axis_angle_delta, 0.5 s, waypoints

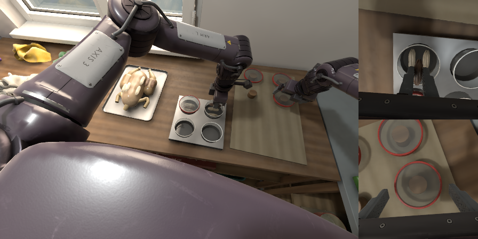R 700 -316 69, 41 -6 -91, -14 -99 0, 110. L 533 -4 83, 0 0 -100, -99 -15 0, 14. Base. Camera 118 20 662, 44 16 -89, 34 -94 0

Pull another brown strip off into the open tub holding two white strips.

right position: 1.3 -0.2 -2.7; gripper: 11.0
left position: -0.1 0.0 -4.1; gripper: 0.9
base: 0.0 0.0 0.0
